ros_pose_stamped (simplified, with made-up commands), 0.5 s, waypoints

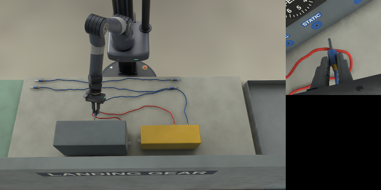R 547 -158 75, 62 -6 -78, -22 -97 -10, 16. Base. Camera 1144 110 1547, -43 1 -90, 1 100 1
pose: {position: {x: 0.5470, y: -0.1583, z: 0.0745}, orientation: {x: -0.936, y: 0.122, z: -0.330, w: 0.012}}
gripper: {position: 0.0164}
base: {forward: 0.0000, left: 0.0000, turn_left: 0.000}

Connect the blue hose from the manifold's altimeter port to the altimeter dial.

pose: {position: {x: 0.5850, y: -0.1527, z: 0.0565}, orientation: {x: -0.919, y: 0.001, z: -0.395, w: 0.004}}
gripper: {position: 0.0003}
base: {forward: 0.0002, left: 0.0001, turn_left: -0.001}
